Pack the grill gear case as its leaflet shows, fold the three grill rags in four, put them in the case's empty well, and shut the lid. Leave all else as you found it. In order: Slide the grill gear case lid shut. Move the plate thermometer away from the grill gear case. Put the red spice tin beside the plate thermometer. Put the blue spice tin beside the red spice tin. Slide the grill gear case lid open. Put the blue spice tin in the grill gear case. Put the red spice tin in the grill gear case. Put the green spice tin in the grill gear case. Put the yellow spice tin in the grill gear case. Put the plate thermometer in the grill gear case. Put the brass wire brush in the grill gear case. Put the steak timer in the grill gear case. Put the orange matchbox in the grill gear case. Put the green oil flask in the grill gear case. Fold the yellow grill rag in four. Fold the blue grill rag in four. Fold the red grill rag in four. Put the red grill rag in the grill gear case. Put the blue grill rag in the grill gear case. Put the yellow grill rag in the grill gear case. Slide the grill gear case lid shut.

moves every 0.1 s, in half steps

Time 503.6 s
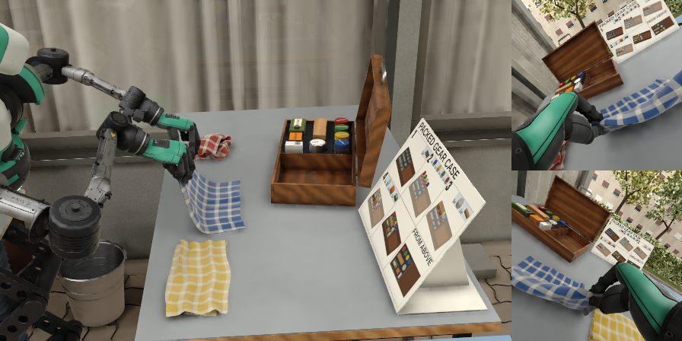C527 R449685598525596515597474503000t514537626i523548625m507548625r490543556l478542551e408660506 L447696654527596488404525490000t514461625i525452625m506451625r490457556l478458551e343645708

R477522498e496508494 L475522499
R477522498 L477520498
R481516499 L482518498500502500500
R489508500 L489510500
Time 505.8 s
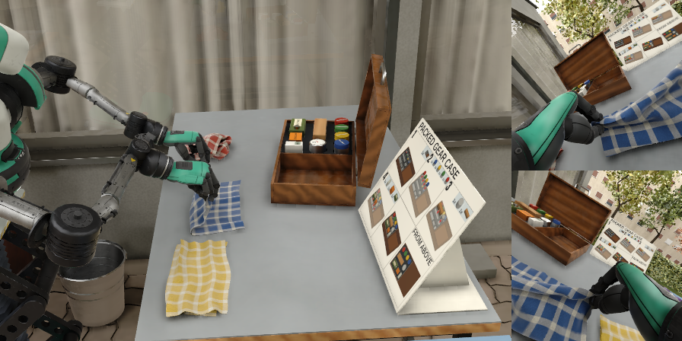C527 R465699598535592516593464501000t514537626i523548625m507548625r490543556l478542551e407665506 L456704656548587491413547488000t514461625i525452625m506451625r490457556l478458551e346652707

R525518501500502496500 L516508502500498489500
R525518503501502496500 L516506502502498490500e512510496
R525518503502500494500 L518506502502498490500e512512496
R525518501 L518506502502498490500e512512496
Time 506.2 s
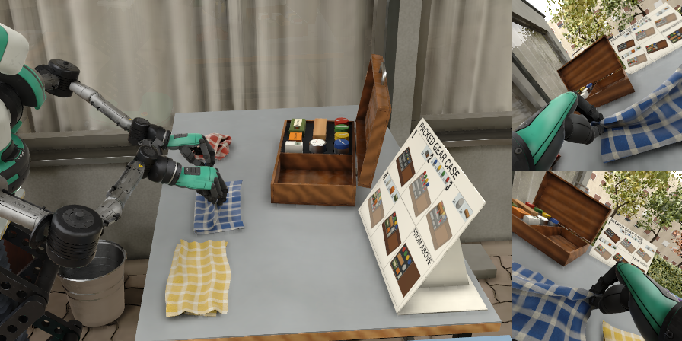C527 R470703599538591516592462501000t514537626i523548625m507548625r490543556l478542551e407667508 L460706656554584492416553487000t514461625i525452625m506451625r490457556l478458551e348654706

R525518501500500496500 L516508502500498489500
R525516501500502496500e503500510 L518506502500498489500
R523516502500502496500e501500509 L516506504502498490500
R519512501501500496500e500502506 L515506501501500492500
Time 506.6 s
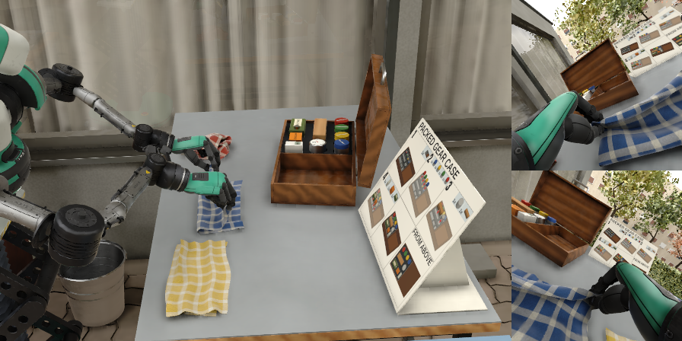C527 R476706599540590516591459500000t514537626i523548625m507548625r490543556l478542551e407667510 L464707657560580493420559487000t514461625i525452625m506452625r490457556l478458551e350657705

R511508500 L508504501500500494500
hold
R500500500
hold
hold
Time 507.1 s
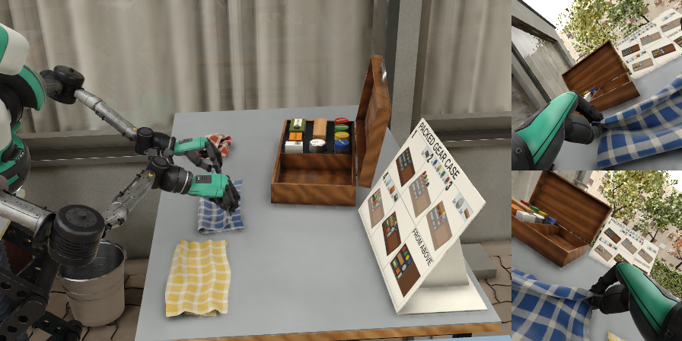C527 R477707599541590516591458500000t514537626i523548625m507548625r490543556l478542551e407668510 L465708657562578493422561487000t514461625i525452625m506452625r490457556l478458551e351658704

R500500500 L500500500
R502502501499500502500 L500504500
R502506501498500506500 L500508500501500498500
R503508499495500507500 L500510500
R503508499495500507500 L500510500499500497500
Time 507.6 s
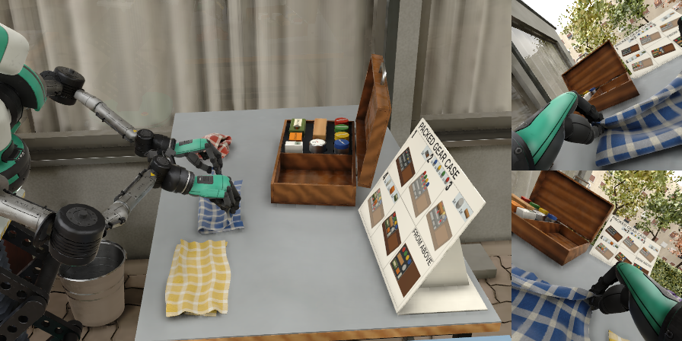C527 R478709599538591515592461501000t514537626i523548625m507548625r490543556l478542551e407667511 L465709657563578494422562487000t514461625i525452625m506452625r490457556l478458551e351659704

R502508501497500508500 L500508500499500497500
R502508501497500508500 L498508499
R503508499498500506500 L498508499501500498500
R503508499498500506500 L497508501
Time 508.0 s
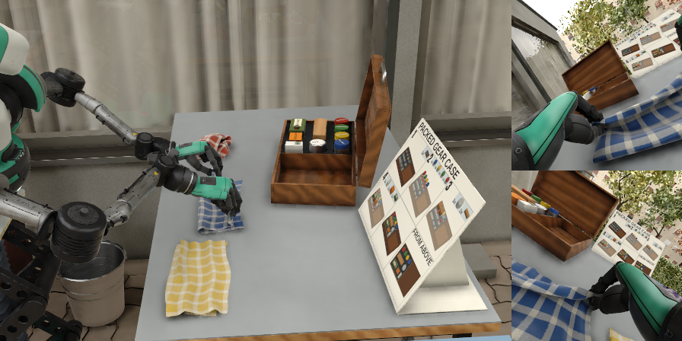C527 R478711599534593513594466502000t514537626i523548625m507548625r490543556l478542551e407667512 L465711657564577493423563487000t514461625i525452625m506452625r490457556l478458551e351660704

R502510501497498508500 L497508501501498498500
R502510501495498507500 L498506499
R500510500495500507500 L496508499
R500510500497500508500 L496506500
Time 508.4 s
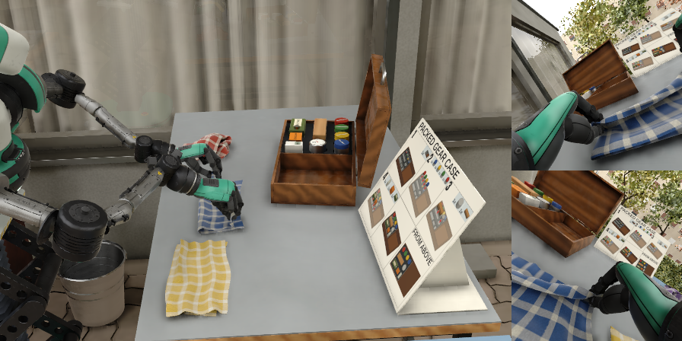C527 R478713599529595511595470503000t514537626i523548625m507548625r490543556l478542551e408667514 L465713657565576494424563486000t514461625i525452625m506452625r490457556l478458551e351661704

R500510500498500506500 L496506500
R500510500498500506500 L497506501
R500510500497500508500 L496508499
R500510500497498508500 L496508499
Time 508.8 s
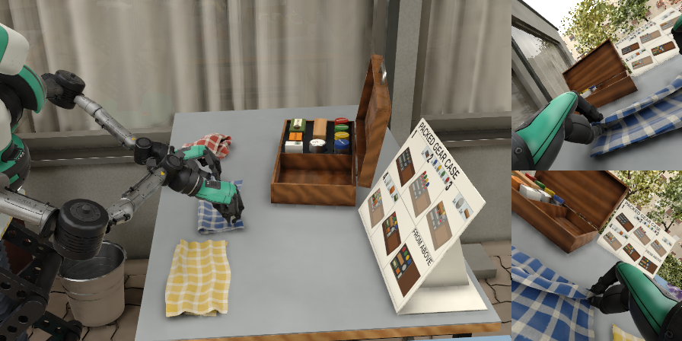C527 R478715599524597509597475503000t514537626i523548625m507548625r490543556l478542551e408667515 L464714657565576494424563486000t514461625i525452625m506452625r490457556l478458551e351662703

R500510500498498506500 L496506499
R500508500498500506500 L497504501
hold
hold
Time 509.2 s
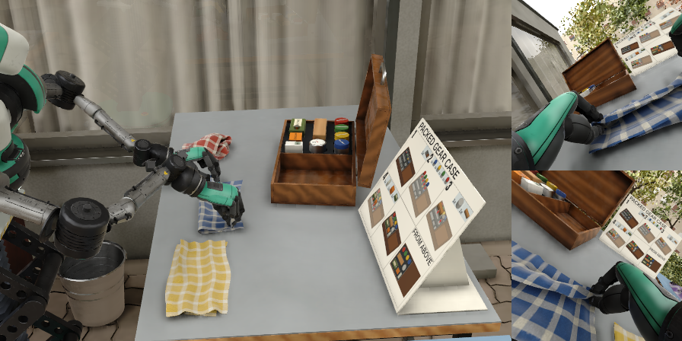C527 R478717599521598508598479504000t514537626i523548625m507548626r490543556l478542551e408667516 L464715657565576494424563486000t514461625i525452625m506452625r490457556l478458551e350662703

R498502499 L500500500
hold
hold
hold
R496492499 L496494499499502504500
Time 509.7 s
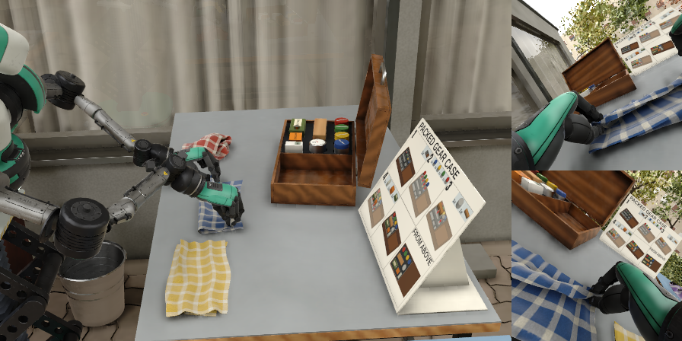C527 R478717599521598508598479504000t514537626i523548625m507548626r490543556l478542551e408667516 L464715657565576494424563486000t514461625i525452625m506452625r490457556l478458551e350662703

R490482498 L494488500499502508500
R485472499502498501500e505484487 L492482499498502510500
R484466498503498503500 L490484498498502510500
R482464498503500503500 L490484498500502511500
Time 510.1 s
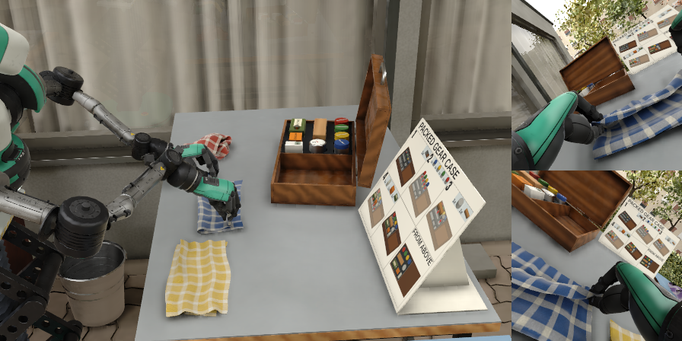C527 R475712598520598509598480505000t514537626i523548625m507548626r490543556l478542551e409665514 L462713657560580492420558486000t514461625i525452625m506452625r490457556l478458551e349659705

R482466498503500503500 L490484498500502511500
R479466499 L490484498500502513500
R479468499503500503500 L490484498498502512500
R477468498 L490484498498502510500
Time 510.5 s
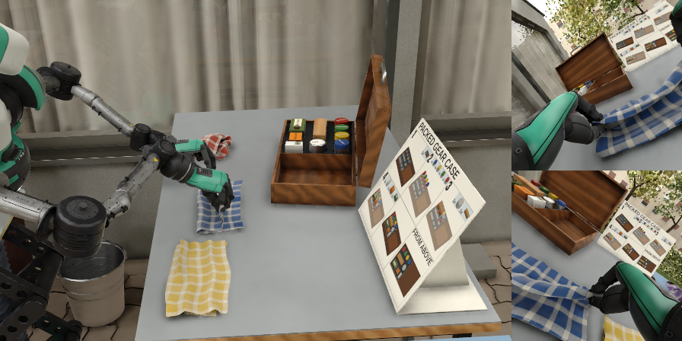C527 R471705598518598511598481504000t514537626i523548625m507548626r490543556l478542551e409663511 L460710656553585491415552487000t514461625i525452625m506452625r490457556l478458551e348655706

R475470497501500503500 L489484500500502511500
R473472499501498503500 L490486498500502513500
R471474498 L489486500498502512500
R469476497501500503500 L487486500498502510500
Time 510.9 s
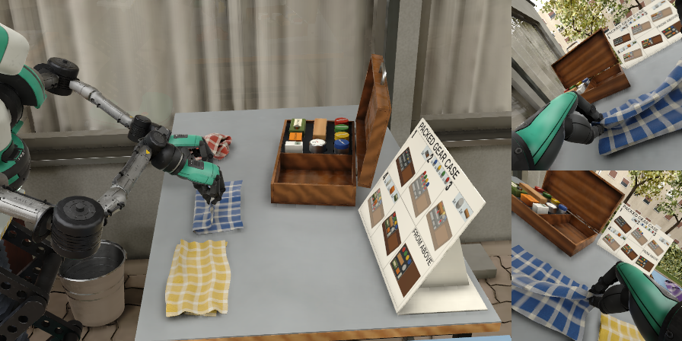C527 R466700598517598513598483505000t514537626i523548625m507548626r490543556l478542551e409662508 L457707656546588490411544488000t514461625i525452625m506451625r490457556l478458551e347652707

R468476499501500503500e500488489 L486486497500502511500
R467478498501500503500 L485488499500502513500
R467480496501500503500 L485488499500502513500
R467484496 L485490499500502511500
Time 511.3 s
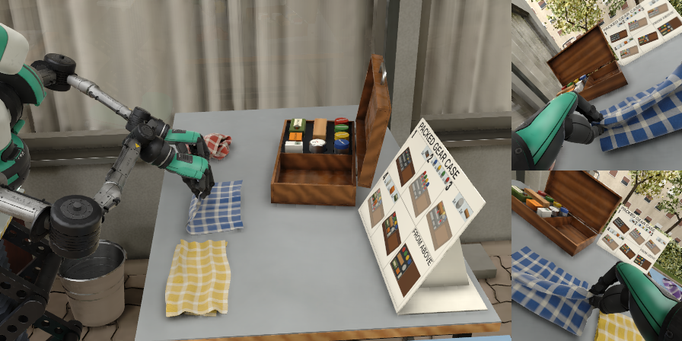C527 R459695597515598514599484504000t514537626i523548625m507548626r490543556l478542551e408660506 L454705656538592489408537489000t514461625i525452625m506451625r490457556l478458551e346649707

R467484498501500503500 L484488498498502510500
R464486500 L483490500498502512500
R465488498500498504500 L483490500500502513500
R469494497 L484490498500502511500
